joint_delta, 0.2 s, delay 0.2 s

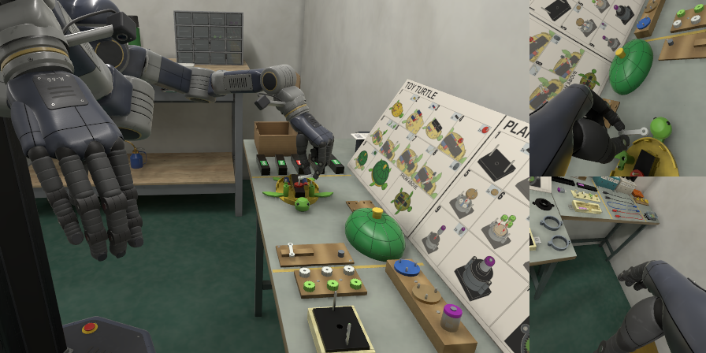R joints -31 81 55 105 -65 -97 -35, 494 -316 245, 0 0 -100, 89 -45 0, 96, tips 15 -12 123, 21 106 124, 4 106 125, -13 107 122, -28 104 102. L joints 58 70 -77 83 67 -60 3, 592 276 82, 3 -3 -100, -95 32 -4, 0, tips 15 -37 124, 16 -58 125, 6 -44 69, -10 -41 61, -21 -40 55. Torso joints 495. Camera 755 -599 436, -28 88 -38, 95 32 3

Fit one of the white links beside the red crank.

R501501500499500500500500 L541491527411660479205500t501495499i501505498m500500500r500500501l500500500
